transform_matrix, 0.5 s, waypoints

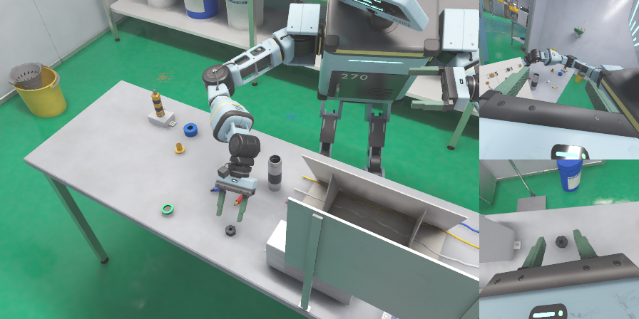R 693 -402 80, 67 -14 -73, -20 -98 0, 55. L 430 70 382, -1 -100 -7, -99 0 14, 110. Camera 1354 -200 1073, -66 -16 -74, -17 98 -6
right matrix: 0.717 -0.200 0.668 0.693 -0.146 -0.980 -0.136 -0.402 0.682 0.000 -0.731 0.080; gripper: 0.055
left matrix: 0.137 -0.991 -0.011 0.430 -0.071 0.002 -0.997 0.070 0.988 0.137 -0.070 0.382; gripper: 0.110

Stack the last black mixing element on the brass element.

right matrix: 0.716 -0.200 0.668 0.704 -0.147 -0.980 -0.136 -0.403 0.682 -0.001 -0.731 0.052
left matrix: 0.137 -0.990 -0.012 0.430 -0.071 0.002 -0.998 0.070 0.988 0.138 -0.070 0.381
